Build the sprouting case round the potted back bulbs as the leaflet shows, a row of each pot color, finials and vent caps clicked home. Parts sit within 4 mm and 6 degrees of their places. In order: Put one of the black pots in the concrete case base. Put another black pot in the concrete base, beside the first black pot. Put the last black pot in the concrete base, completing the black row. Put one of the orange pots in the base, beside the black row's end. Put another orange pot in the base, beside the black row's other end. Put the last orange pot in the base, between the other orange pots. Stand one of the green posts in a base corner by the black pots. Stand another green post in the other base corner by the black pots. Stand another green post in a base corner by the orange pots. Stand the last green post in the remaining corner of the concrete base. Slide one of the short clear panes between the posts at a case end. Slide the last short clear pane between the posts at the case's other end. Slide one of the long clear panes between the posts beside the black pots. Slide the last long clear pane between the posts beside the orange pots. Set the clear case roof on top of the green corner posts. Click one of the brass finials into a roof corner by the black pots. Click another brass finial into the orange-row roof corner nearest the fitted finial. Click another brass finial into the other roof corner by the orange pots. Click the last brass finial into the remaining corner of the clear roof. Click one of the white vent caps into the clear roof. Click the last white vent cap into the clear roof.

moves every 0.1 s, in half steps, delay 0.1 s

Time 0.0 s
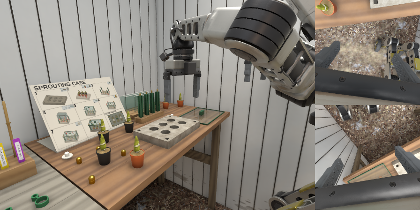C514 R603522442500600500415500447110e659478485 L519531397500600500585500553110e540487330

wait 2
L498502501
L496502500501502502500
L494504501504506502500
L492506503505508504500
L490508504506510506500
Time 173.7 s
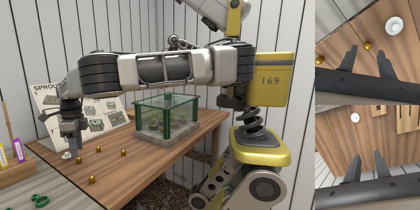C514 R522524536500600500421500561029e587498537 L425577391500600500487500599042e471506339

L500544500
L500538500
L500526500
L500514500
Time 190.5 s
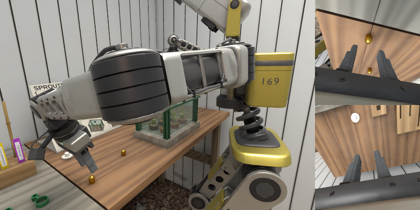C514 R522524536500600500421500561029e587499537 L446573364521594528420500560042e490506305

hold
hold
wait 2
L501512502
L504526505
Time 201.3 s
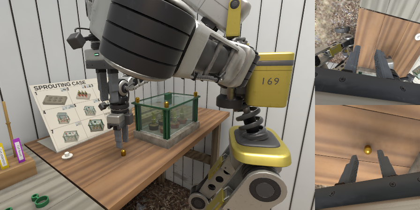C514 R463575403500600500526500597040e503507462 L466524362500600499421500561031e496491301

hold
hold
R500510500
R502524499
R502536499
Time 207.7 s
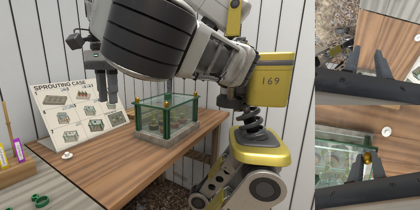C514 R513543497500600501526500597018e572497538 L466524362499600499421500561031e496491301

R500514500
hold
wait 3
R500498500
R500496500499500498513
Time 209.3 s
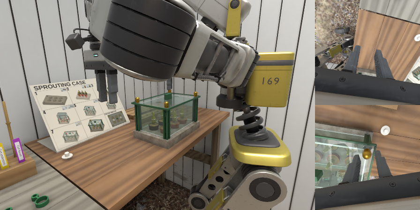C514 R514537497500600500527500596031e572495537 L465524362500600499421500561031e496491301

R496506558497516493503
R497526575496520491500
R497532580496520491503
R498536568496518491500
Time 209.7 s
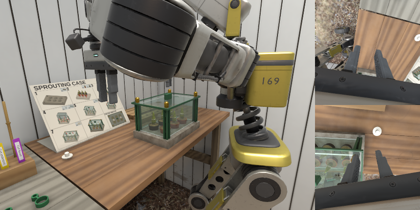C514 R513537508505600497537500593034e575497538 L465524362500600499421500561031e496491301

R499540555497516493500
R504556535497516493500
R511574515497516493503
R514584498498516494500
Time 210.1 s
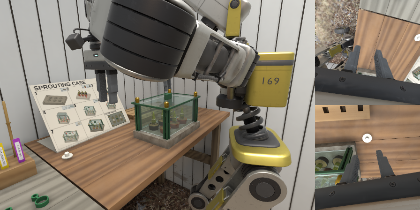C514 R513546520511599493549501587037e577499538 L465524362500600499421500561031e496491301

R514586487498514494500
R516584482496512495500
R515578479497510497500
R512560482499508498500e498506501
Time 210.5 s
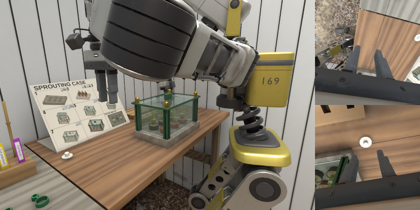C514 R516564518515598489558500582040e579503538 L465524362500600499421500561031e496491301

R507540486499504498500e498500501
R502518495
R502506499
R500500500
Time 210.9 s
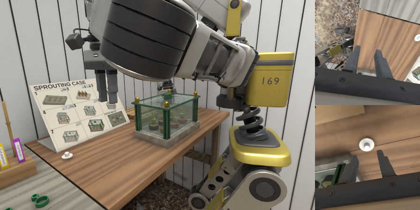C514 R518574516516598488561500579040e578504538 L465524362500600499421500561031e496491301

hold
R500502500
R500510500
R502520499
R503532497
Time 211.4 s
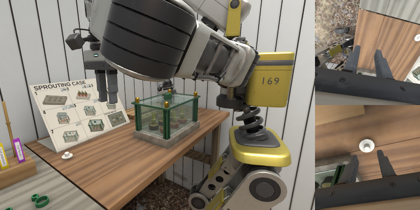C514 R518576515516598487561500579040e578505538 L465524362500600499421500561031e496491301

R501540497
R502536499
R502526499
hold
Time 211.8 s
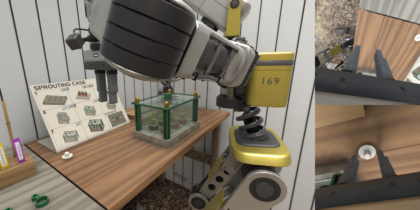C514 R519583515516598487561500579040e577506538 L465524362500600499421500561031e496491301

R500504500
hold
R500500500500500500468
hold
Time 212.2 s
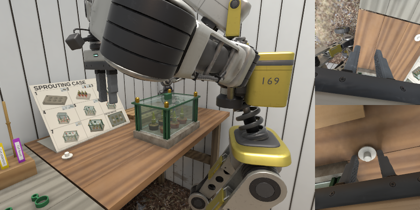C514 R519584515516598487561500579022e576506538 L465524362500600499421500561031e496491301

hold
hold
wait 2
R500486500
R497468499
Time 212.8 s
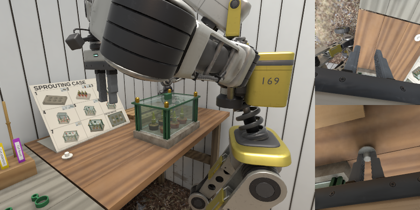C514 R519583515516598487561500579014e576506538 L465524362500600499421500561031e496491301

R487442495
R475420491
R456406484
R440402476
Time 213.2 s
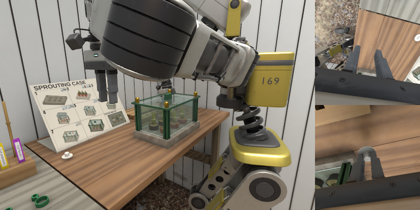C514 R513567513516598488561500579014e574503538 L465524362500600499421500561031e496491301

R429402471e428472494 Le500500500
R424406469e418466487
R430410462
R443414452
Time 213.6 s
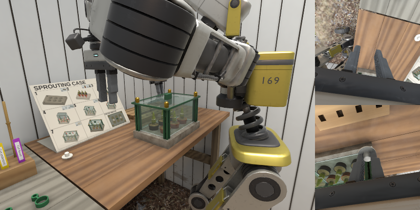C514 R500549507516598488561500579014e562499536 L465524362500600499421500561031e496491301

R472426444
R503442436
R543462427
R571476422
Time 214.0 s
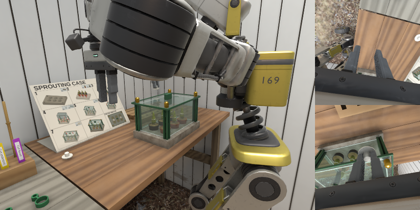C514 R496534495516598488561500579014e551493533 L465524362500600499421500561031e496491301

R588490421e529490507
R594500423e529492507
R584512436e525498507
R564520451
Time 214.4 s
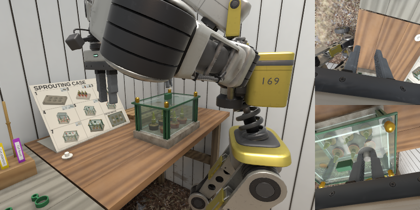C514 R515532478515598488561500580014e556491534 L465524362500600499421500561031e496491301

R538524471
R516524487
R505516496
hold
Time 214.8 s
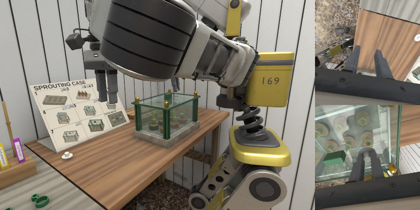C514 R521537473516598488561500579014e558492535 L465524362500600499421500561031e496491301

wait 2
R498502501
R499508503
R499512503
R498510501
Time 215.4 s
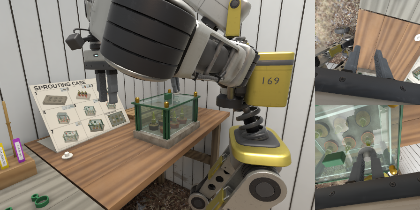C514 R521538473516598487561500579014e558493535 L465524362500600499421500561031e496491301

R500508500
R500508500
R500508500
R500508500
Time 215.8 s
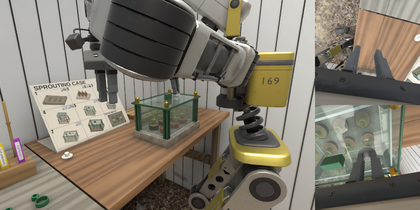C514 R521540473516598488561500579014e558494535 L465524362500600499421500561031e496491301

R500508500
R500508500
R500508500
R500506500
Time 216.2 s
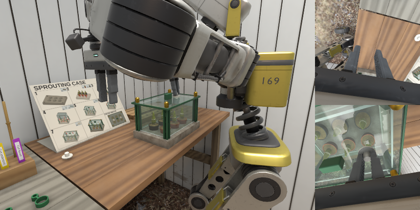C514 R521542473516598487561500579014e559494535 L465524362500600499421500561031e496491301

R500508500
R500510500
hold
hold
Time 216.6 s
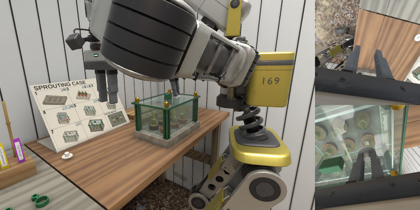C514 R521542473516598487561500579014e559495535 L466524362500600499421500561031e496491301

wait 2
R500504500 L492496506
R500500500500500500513 L480494515
R500498500 L459512531
L438538544
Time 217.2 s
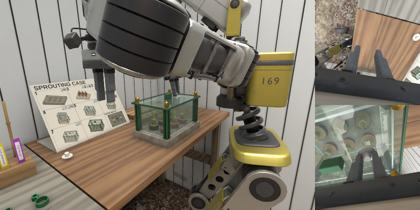C514 R521542473516598487561500579027e558495535 L463523364500600499421500561031e494490302

L420562553
R498498501 L415574560
R499486503 L412580563
R499474503 L411582562501500502503e449516576
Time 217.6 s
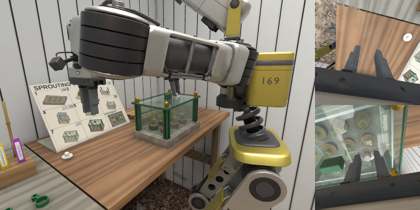C514 R521541473516598487561500579027e558494535 L443539377500600499421501561031e481493317

R498464512501500502500 L411582562
R498458527503500503500 L411580562501500502504
R501458558504500505500 L411582562
R501462589505500507500 L413582561
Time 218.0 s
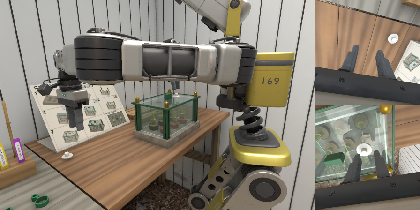C514 R521533477514598489561500580027e560492535 L427554389501600499421501561037e473497331

R501468606505500507500 L421580555
R502474612507500506500 L433576548502500504500
R501476615508500508500 L454562530
R502476618508500508500 L475544517501500502503
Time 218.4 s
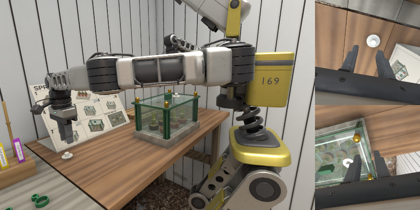C514 R521527500509599493561500579027e574494538 L412570400500600500420501561037e468506354

R503474620508500508500 L490522507
R502476618508500508500 L496508502
R501486606508500508500
R501498589508500508500
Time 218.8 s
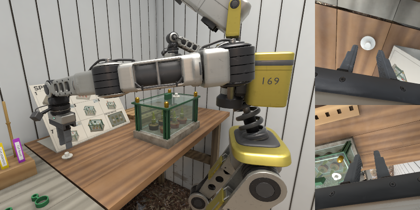C514 R522521527502600497561501579027e585497537 L410575401500600500420500561040e469509361

R500510561
R498518531505500502500 L500500500
R498514512
R499506503
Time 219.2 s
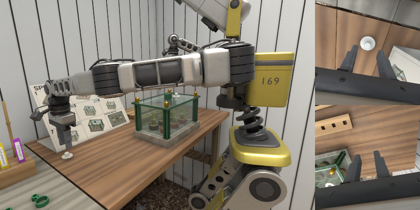C514 R522524536500600500561500579027e588498537 L410575401500600500420500561040e469509361

hold
hold
L500510500
L499522498
L500534500
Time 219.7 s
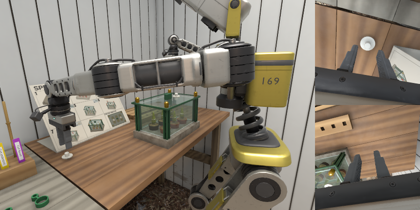C514 R522524536500600501561500579027e588498537 L410576401500600500420500561040e469510361

L500538500
L500534500
L500524500
L500514500
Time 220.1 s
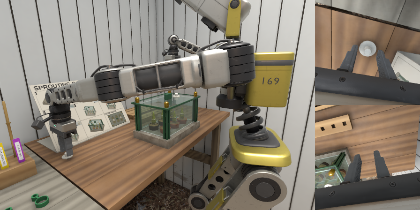C514 R522524536500600501561499579027e588498537 L410583401500600500420500561040e470514364

hold
hold
L500498500500500500468
hold
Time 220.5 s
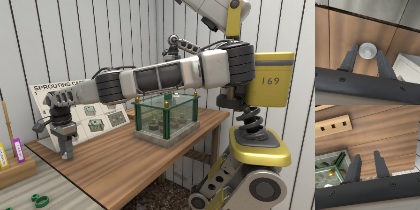C514 R522524536500600501561500579027e588498537 L410584401500600500420500561040e470514364

hold
hold
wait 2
L500488500
L503472503
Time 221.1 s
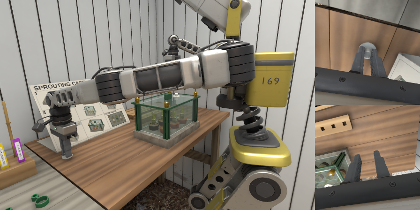C514 R522524536500600501561500579027e588498537 L410584401500600500420500561014e470514364

L520454511
L541442520
L564430529
L581422537
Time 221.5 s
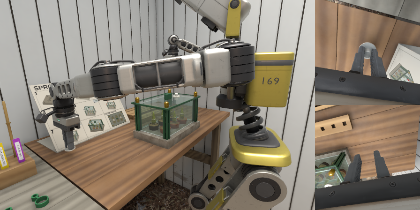C514 R522524536500600501561500579027e588498537 L414575403499600500420500561014e469509357

L590422542
L593426545
L597430546
L598432547
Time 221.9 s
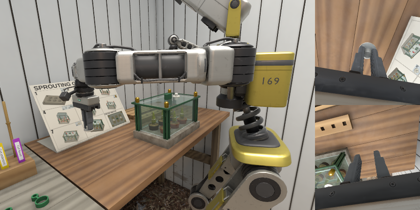C514 R522524536500600500561500579027e588498537 L432559412499600500421499561014e469501350

L601436549e502460510
L602442550
L604448551
L607454553
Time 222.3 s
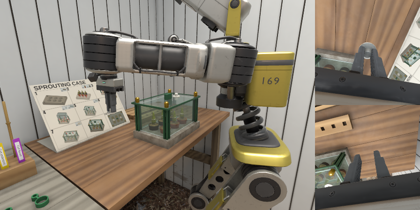C514 R522524536500600501561499579027e588498537 L456544423499600500420499561014e469491353

L610462554
L612470555
L612476555
L607482553
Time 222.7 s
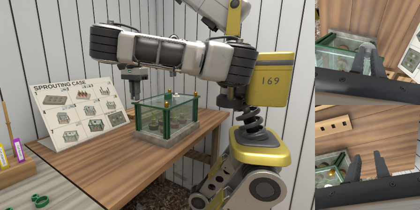C514 R522524536500600501561499579027e588498537 L476537433499600500420500561014e470487362

L590494544
L570506533
L541516520
L517520508
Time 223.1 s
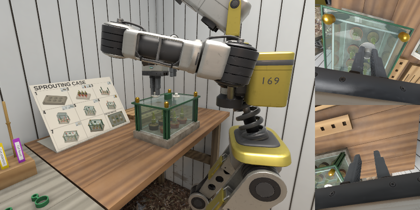C514 R522524536500600501561499579027e588498537 L497536443499600499420500561014e473485376

L505514502
hold
L500500500
hold
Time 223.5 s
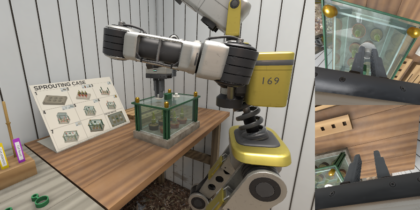C514 R522524536500600501561500579027e588498537 L499538444500600500420500561014e473486377

L497500499
L496500500
L495500498
hold
hold
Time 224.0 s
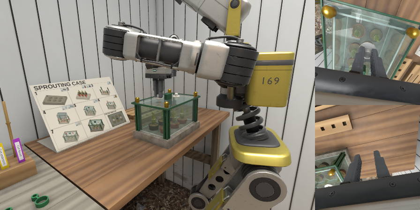C514 R522524536500600501561500579027e588498537 L498538444500600500420500561014e472486376

hold
hold
L500504500
L500508500
L500510500
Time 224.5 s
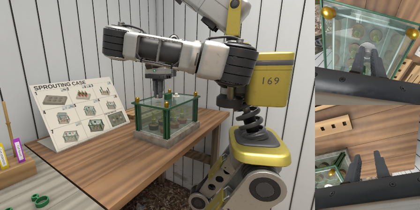C514 R522524536500600501561500579027e588498537 L498539443500600500420500561014e472486376

L500508500
L500506500
L500506500
L500506500
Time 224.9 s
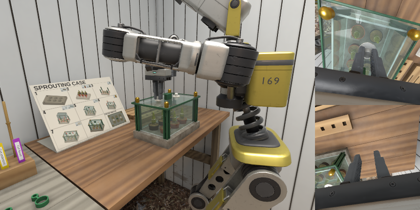C514 R522524536500600501561500579027e588498537 L498540443500600500420500561014e472487376

L500506500
L500504500
L500504500
L500506500
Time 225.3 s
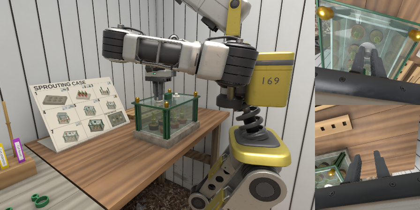C514 R522524536500600501561500579027e588498537 L498541443500600500420500561014e472487376

L500506500
L500504500
L498506501
L498506501
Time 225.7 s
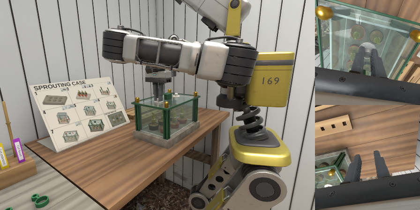C514 R522524536500600501561500579027e588498537 L498542443500600500420500561014e472488376

L500506500
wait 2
L498508501
L498510501
L500512500
hold
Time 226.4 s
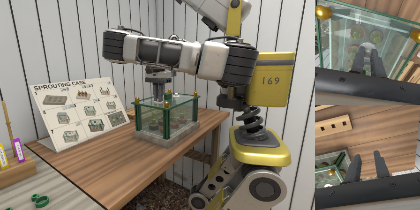C514 R522524536500600501561500579027e588498537 L498543444500600500420500561014e472488376

L498512501
hold
hold
L498514501
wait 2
L498498501
L498496501500500500513
hold
L501494497
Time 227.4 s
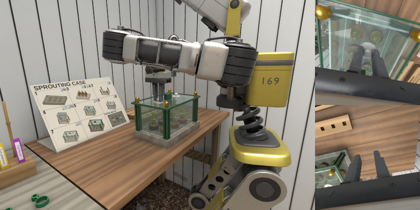C514 R522524536500600500561499579027e588498537 L498543444500600500420500561027e472488376

L499484498
L499470498
L494460485
L485456465
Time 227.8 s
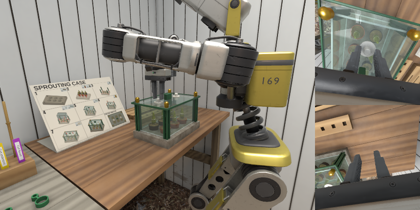C514 R522524536500600501561500579027e588498537 L498539443500600500420500561027e472486376

L470458430
L461462402
L454470385
L451474379
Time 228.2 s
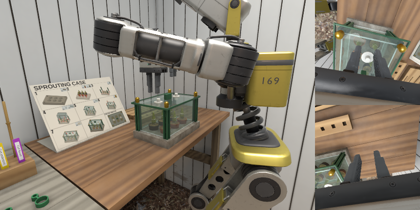C514 R522524536500600500561500579027e588498537 L492530430500600500420500561027e471483361

L450476378
L450474378
L450476378e541510381
L451478379e549510390
